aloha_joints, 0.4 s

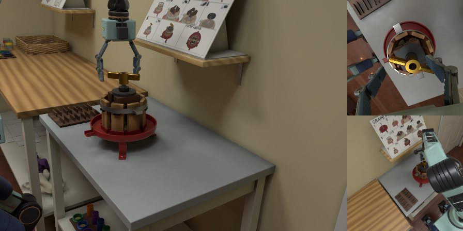R joints 137 -30 107 103 30 71 -121, 463 -95 248, -1 0 -100, 99 -14 -1, 104. Torso joints 294. Base. Camera 19 -1106 550, 51 77 -37, 84 -54 5
[2.391, -0.522, 1.861, 1.791, 0.525, 1.244, -2.112, 0.75, 0.294, 0.000, 0.000, 0.000]

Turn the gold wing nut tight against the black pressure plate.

[2.250, -0.364, 1.704, 1.973, 0.397, 1.145, -2.192, 0.75, 0.294, 0.000, 0.000, 0.000]
